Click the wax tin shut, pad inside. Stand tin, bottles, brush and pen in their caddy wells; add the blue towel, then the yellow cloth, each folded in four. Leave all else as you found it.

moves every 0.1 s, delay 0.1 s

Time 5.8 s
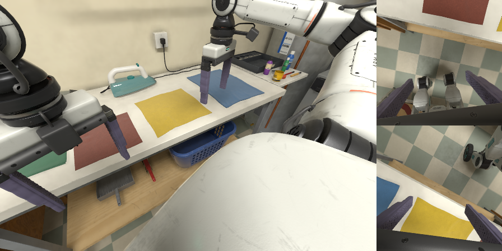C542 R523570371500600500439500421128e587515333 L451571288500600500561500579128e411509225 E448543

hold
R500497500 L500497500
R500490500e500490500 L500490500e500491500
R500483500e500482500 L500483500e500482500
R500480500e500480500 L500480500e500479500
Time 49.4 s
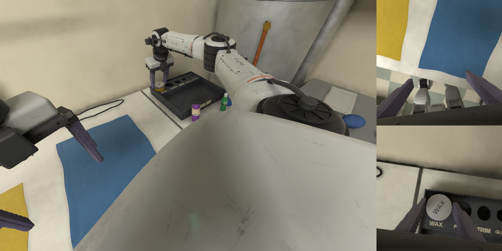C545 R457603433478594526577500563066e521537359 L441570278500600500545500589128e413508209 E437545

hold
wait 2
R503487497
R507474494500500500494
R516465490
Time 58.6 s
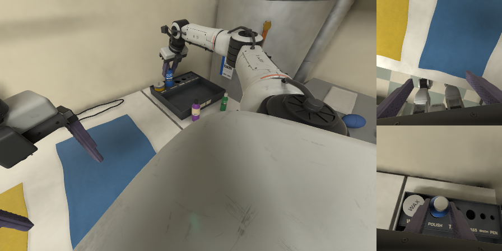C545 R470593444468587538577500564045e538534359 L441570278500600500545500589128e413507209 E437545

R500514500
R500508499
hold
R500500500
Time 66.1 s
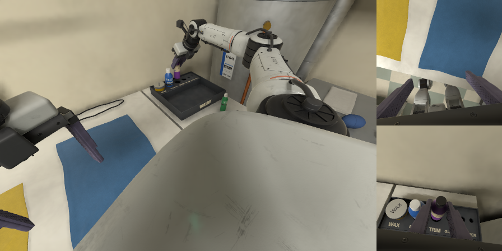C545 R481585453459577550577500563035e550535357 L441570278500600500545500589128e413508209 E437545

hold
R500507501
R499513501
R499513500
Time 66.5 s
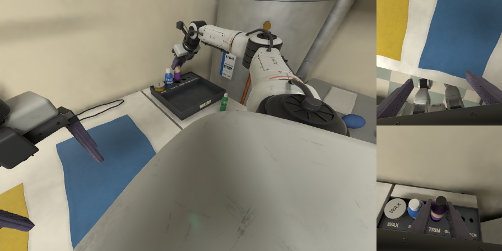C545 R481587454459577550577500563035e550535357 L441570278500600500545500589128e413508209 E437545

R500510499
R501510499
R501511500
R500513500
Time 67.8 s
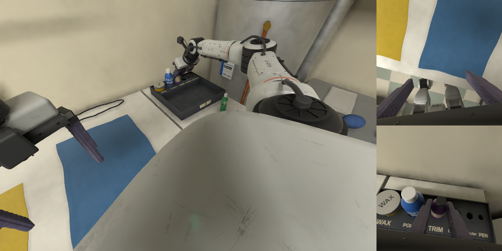C545 R481600454459577550577500563035e549538357 L441570278500600500545500589128e413508209 E437545

hold
hold
hold
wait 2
R506491492
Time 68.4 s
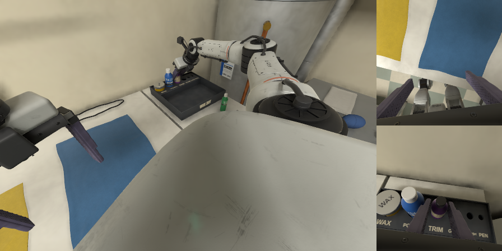C545 R481600453459576550577500563041e549538357 L441570278500600500545500589128e413508209 E437545

R514482483500499500503
R524480475500494501500
R532484468500489502500
R537490464501485503500e552502473 Le500501500
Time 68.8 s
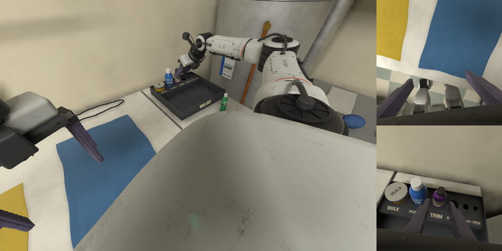C545 R489594445456576548574500568044e560536354 L441570278500600500545500589128e413508209 E437545

R538495462501482504500
R538498462501481504500
R539498463501481503500
R540498462501481503500e529515471
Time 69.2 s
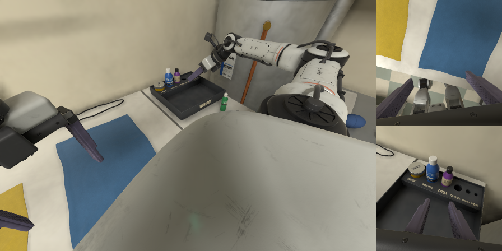C545 R506591429441572537554501584044e582537341 L441570278500600500545500589128e413508209 E437545

R540498462501481504500
R539498462501480504500
R540498462501480503500
R540497462501481504500
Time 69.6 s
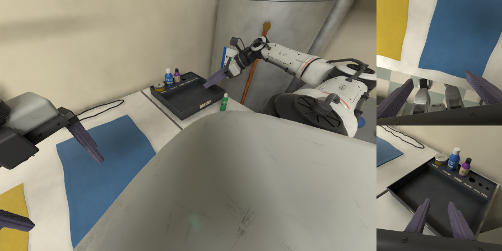C545 R524590412430568520528501596044e593544328 L441571278500600500545500589128e413508209 E437545

R539497463501482504500e509509485
R532498470501485503500e505508491
R523498478500489502500
R512499488500494501500
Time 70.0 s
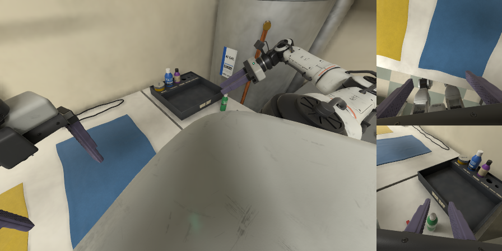C545 R539589398424565504505500600044e598547321 L441570278500600500545500589128e413508209 E437545

hold
R500500500
hold
hold
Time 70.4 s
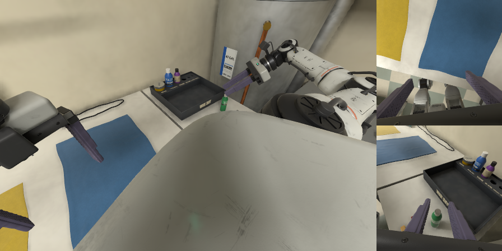C545 R541589396423564501502500600044e598547320 L441570278500600500545500589128e413508209 E437545

hold
hold
R501501501
hold
R500500500
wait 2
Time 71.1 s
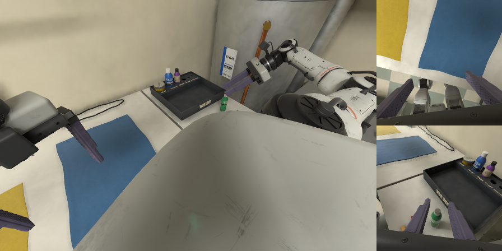C545 R541589396423564501501500600044e598547320 L441570278500600500545500589128e413508209 E437545

R500509500
R500519500
R500524500
R500525500
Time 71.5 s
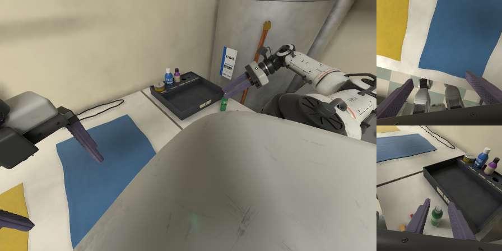C545 R541594396423564501501500600044e598548320 L441570278500600500545500589128e413508209 E437545

R500523499
R500519500
R500511500
hold
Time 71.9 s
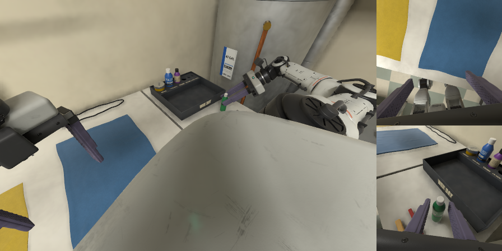C545 R541604396423564501502500600044e597552321 L441570278500600500545500589128e413508209 E437545

hold
R500500500500499499460
R500500500500499500460
R500500500500500500460
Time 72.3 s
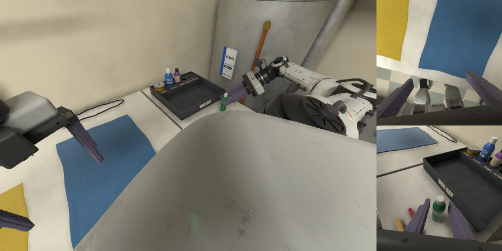C545 R541604396424564501501500600044e597552321 L441570278500600500545500589128e413508209 E437545

R500500500500500500462
hold
R500500500
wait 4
R500487500
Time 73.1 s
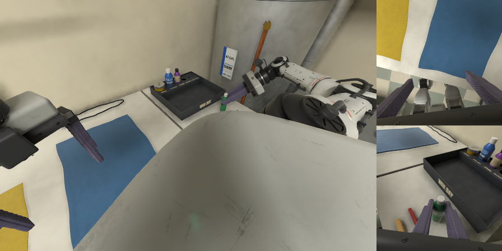C545 R541604396423564501501500600027e597552321 L441570278500600500545500589128e413508209 E437545

R499472501500501500500e503493498
R495462506500503500500e502490501
R489460514500506500500e499489507
R477473528500510500500
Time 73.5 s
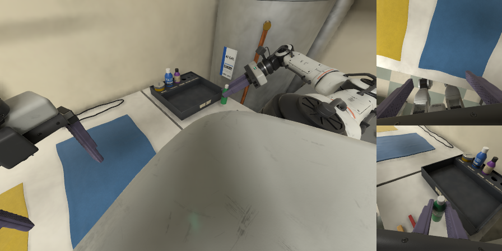C545 R540591398424565503504500600027e598549321 L441570278500600500545500589128e413508209 E437545

R468489540500514501500
R465497545500517501500
R466498545501518500500
R466499545501518500500
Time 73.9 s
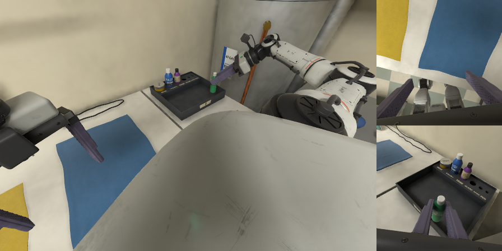C545 R526586415426565519525501597027e593545328 L441570278500600500545500589128e413508209 E437545

R466499545501518500500e481492524
R467499545501517500500e478492524
R467499545501517500500e474491525
R467499545501518500500e470491526
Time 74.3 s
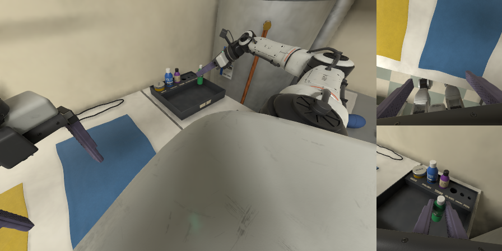C545 R511585435433565537549500587027e585541338 L441570278500600500545500589128e413508209 E437545

R467499545501518500500
R468500545501518500500
R470500543501517500500
R477504532501513500500
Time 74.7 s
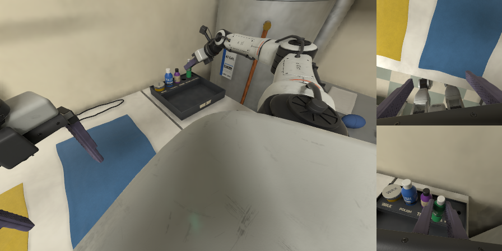C545 R496585454445564553570501572027e569537350 L441570278500600500545500589128e413508209 E437545

R486507521501509500500
R495506511
hold
hold
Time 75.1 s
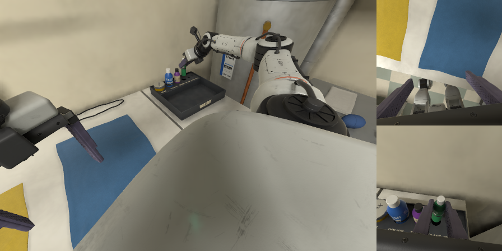C545 R490588462451564559577500564027e557536355 L441570278500600500545500589128e413508209 E437545

hold
R500506500
R500513501499500499500
R500513501
R500511500
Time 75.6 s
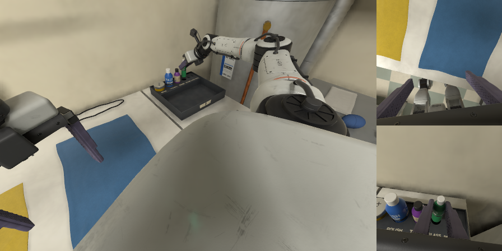C545 R490590462451565559577500564027e556536355 L441570278500600500545500589128e413508209 E437545

R500510500
R500511500
R500513500
R500516499
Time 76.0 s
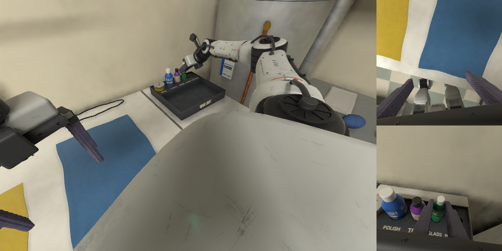C545 R490595462451565559577500564027e555537356 L441570278500600500545500589128e413508209 E437545

R500516500
R500515500
R500509500
hold
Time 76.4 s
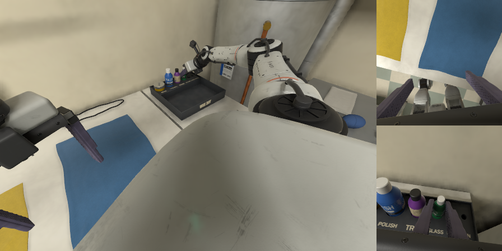C545 R490602462451565559577500564027e553539356 L441570278500600500545500589128e413508209 E437545

hold
R500500500
hold
R500500500500500500510
R500500500500500500506
hold
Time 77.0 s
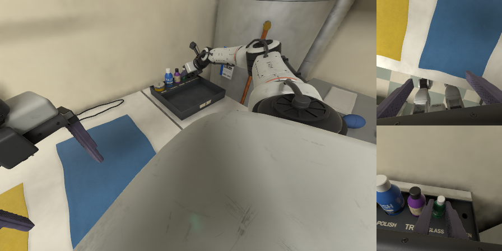C545 R490603462452565559577500564029e553539356 L441570278500600500545500589128e413508209 E437545

hold
hold
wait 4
R506493492
R512486481499501500490
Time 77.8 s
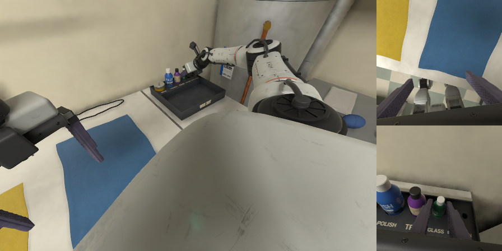C545 R490603462451565559577500564033e553539356 L441570278500600500545500589128e413508209 E437545

R515484469495504501500
R514486459491507502500
R511489452487511502500
R508493448483514502500
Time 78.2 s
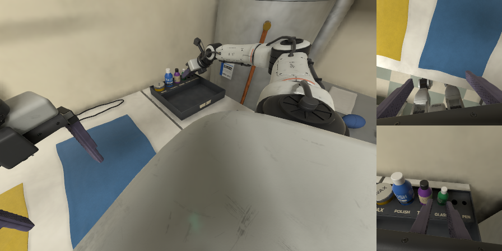C545 R496597449454568557581505559024e569536350 L441570278500600500545500589128e413508209 E437545

R506495446481515501500e518501487
R506495446481516501500e515503488
R506495446480516502500e513503490
R508496446480516502500
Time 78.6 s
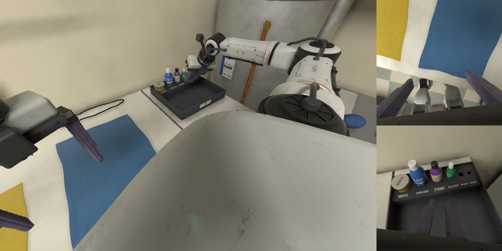C545 R500593426465580548592519535023e579536343 L441570278500600500545500589128e413508209 E437545

R512498448479516502500
R517500452479516502500
R522502458479516502500
R527503463479516502500e512502488
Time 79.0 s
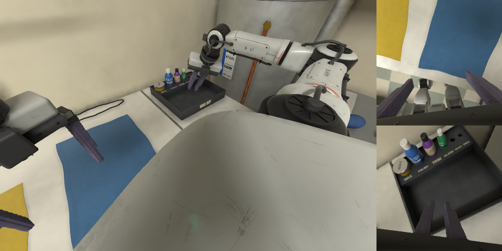C545 R505592404471591531596529504023e585537338 L441570278500600500545500589128e413508209 E437545

R533504468478516502500e512505487
R537505474478516502500
R542507480479516502500
R547509486480515502500
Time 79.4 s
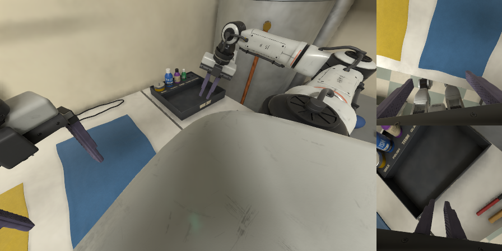C545 R519594390473596509591528471023e591538332 L441570278500600500545500589128e413508209 E437545

R549510491481515502500e509502488
R550510494482515502500e505504493
R550509496482515502500e502502497
R549510496482515502500e499500501
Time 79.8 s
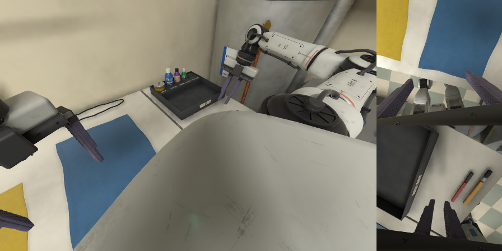C545 R541597386469594488580519443023e595539327 L441570278500600500545500589128e413508209 E437545

R547513496483514501500
R543517497485513501500
R529521498490509500500
R513522499495504499500
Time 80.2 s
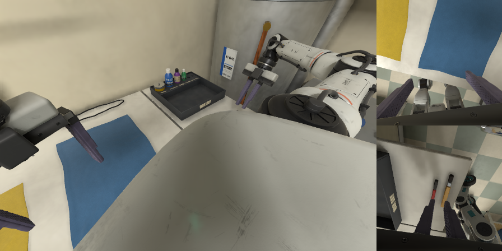C545 R562604384461588471565504424023e593539329 L441570278500600500545500589128e413508209 E437545

R504515500
R501505501
hold
hold
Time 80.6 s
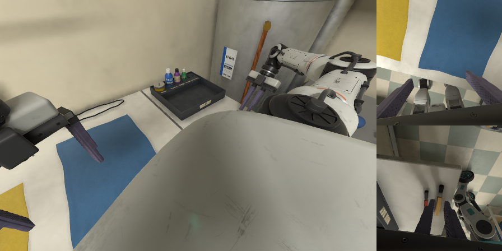C545 R565610384461586468562500422023e592540331 L441571278500600500545500589128e413508209 E437545

R500507500500499500500
R499513499500498500500
R499514500
R499512500501499500500
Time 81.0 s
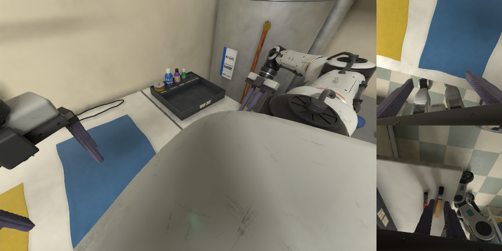C545 R565613384461586468564500423023e591541332 L441570278500600500545500589128e413508209 E437545

R500507499
Re501504499
hold
R500500500500500500477
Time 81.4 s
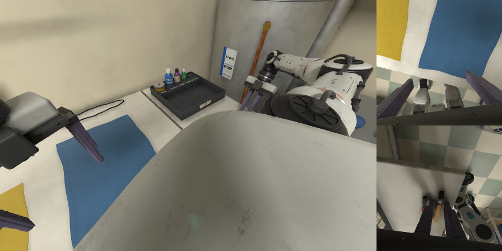C545 R565616384462587468564500423023e591542332 L441571278500600500545500589128e413508209 E437545

hold
hold
hold
hold
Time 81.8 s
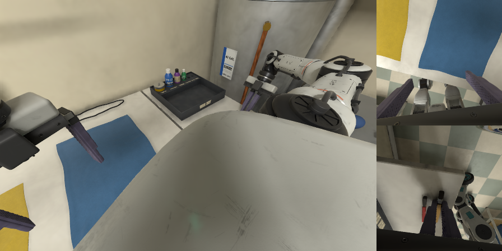C545 R565616384462587468564500423012e591542331 L441571278500600500545500589128e413508209 E437545

hold
R497487501501499500500
R491475503503497500500
R475473505509493499500
R460476508515489498500e508495490
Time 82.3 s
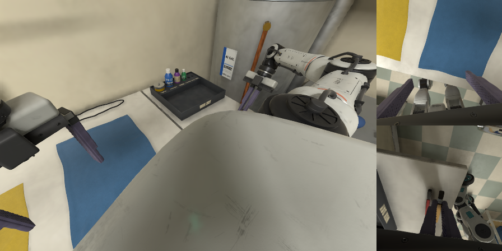C545 R562609385463588471567503426012e592540331 L441571278500600500545500589128e413508209 E437545

R453478510519487498500e506500492
R450480512519487499500e501499499
R449480512519486500500e497499504
R449481512519486499500e494500508
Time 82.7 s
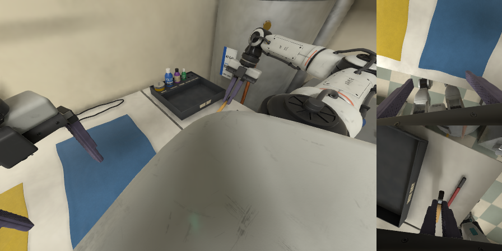C545 R541599389470595490581519444012e594538328 L441570278500600500545500589128e413508209 E437545

R450480515520486499500e492499510
R451481517521485499500e489500513
R455482523522485499500
R461483529522485498500
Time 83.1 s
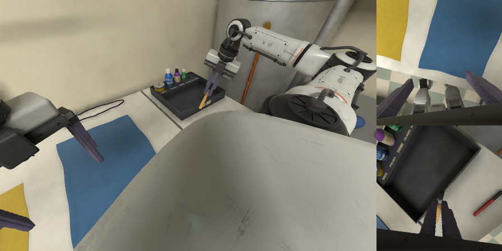C545 R519591396472595514591531472012e590539333 L441571278500600500545500589128e413508209 E437545

R467485534522484498500
R473487539522484498500
R480488546523485499500
R485490551523485499500e492504506
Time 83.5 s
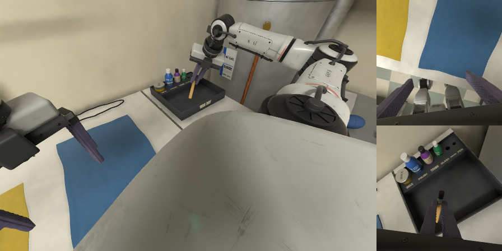C545 R505585412469587538595532506012e584537339 L441571278500600500545500589128e413508209 E437545

R492493554522485498500
R496494558522485498500
R499495559522485499500
R500495558522486499500
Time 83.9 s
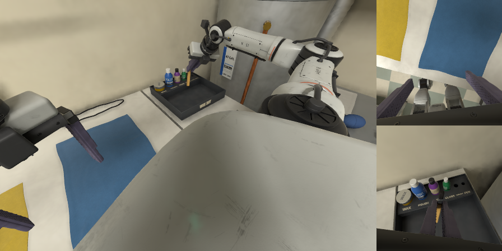C545 R500581436459572556590522537012e579537343 L441570278500600500545500589128e413508209 E437545

R501495554521487498500
R501496550519488498500
R502499542515490499500
R502504531512493499500
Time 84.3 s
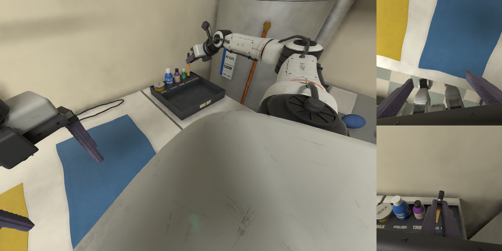C545 R499579459448556565580506559012e571536348 L441570278500600500545500589128e413508209 E437545

R503505519508497499500
R504503509
hold
hold
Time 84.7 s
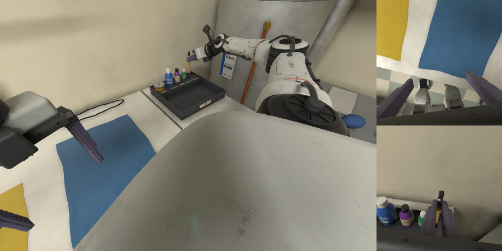C545 R500580466445550567577500563012e565536352 L441570278500600500545500589128e413508209 E437545

hold
R500500500
R500501500
R500507500
R500513499
R500513499
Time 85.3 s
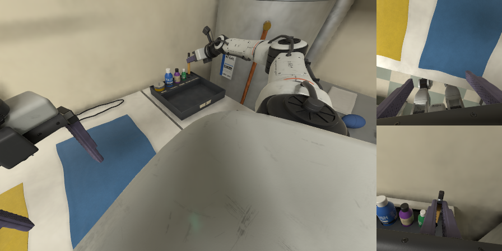C545 R500582466445550567577500563012e565537352 L441570278500600500545500589128e413508209 E437545

R500511500
R500510500
R500511500
R500513500
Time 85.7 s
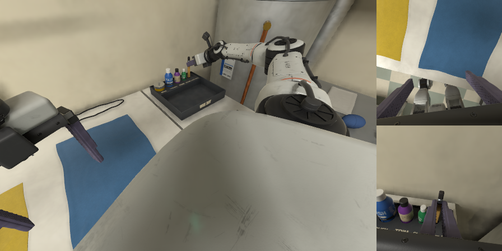C545 R500588465445550567577500563012e564537352 L441570278500600500545500589128e413508209 E437545

R501516500
R500518500
R500515501
R501509500
